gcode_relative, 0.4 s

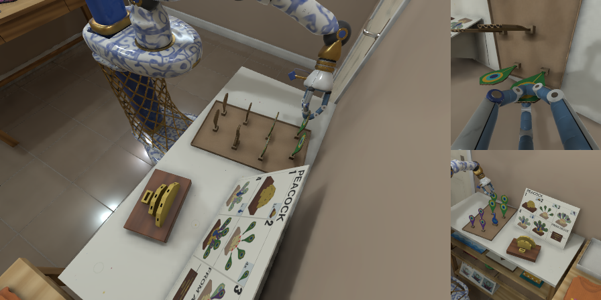R 725 -15 126, 13 -52 -84, 40 80 -44, 0, tips 0 -5 145, 6 3 146, -9 6 146. Base. Camera 687 -589 669, -22 47 -85, 87 48 4

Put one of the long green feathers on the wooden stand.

G91 G1 X0.3 Y0.2 Z16.0 A0.0 B0.0 C0.0 S45.7
M100 (thumb) 0.0 -1.4 1.1
M100 (middle) -1.0 0.0 0.7
